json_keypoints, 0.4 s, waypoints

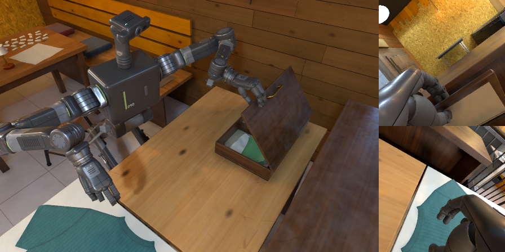R 481 -370 203, 0 6 -100, 100 -5 -1, 44, tips 15 17 124, 24 76 125, 6 76 125, -10 40 66, -22 39 60. L 582 258 275, 63 9 -77, -77 -11 -63, 17, tips 15 -30 125, 24 -62 125, 6 -62 126, -10 -40 66, -21 -39 60. Base. Camera 1003 -495 899, -55 50 -67, 69 72 -2
{"right": {"points": [480.9, -377.2, 323.1, 448.5, -367.9, 203.6, 512.7, -371.1, 203.2], "thumb": [14.9, 17.0, 124.3], "index": [23.6, 76.4, 125.1], "middle": [6.4, 76.1, 125.1], "ring": [-10.0, 40.3, 66.1], "little": [-21.5, 38.6, 59.9]}, "left": {"points": [507.1, 246.9, 367.4, 568.3, 256.0, 262.9, 596.5, 260.0, 286.2], "thumb": [14.9, -30.4, 124.7], "index": [23.7, -62.3, 125.4], "middle": [6.5, -62.0, 125.6], "ring": [-9.9, -40.1, 65.9], "little": [-21.3, -39.0, 59.6]}, "base": [0.0, 0.0, 0.000]}

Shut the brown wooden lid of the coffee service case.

{"right": {"points": [481.0, -377.2, 323.0, 448.4, -368.0, 203.5, 512.9, -371.2, 203.1], "thumb": [14.6, 17.3, 124.0], "index": [23.3, 76.7, 124.7], "middle": [6.1, 76.2, 124.7], "ring": [-10.1, 39.6, 65.5], "little": [-21.3, 38.6, 60.0]}, "left": {"points": [461.6, 240.2, 325.0, 534.9, 250.9, 229.0, 559.0, 254.4, 254.2], "thumb": [14.9, -32.2, 123.8], "index": [23.6, -62.8, 125.4], "middle": [6.5, -61.9, 125.6], "ring": [-10.1, -40.2, 66.3], "little": [-21.0, -39.0, 60.0]}, "base": [-0.1, -0.1, 0.000]}
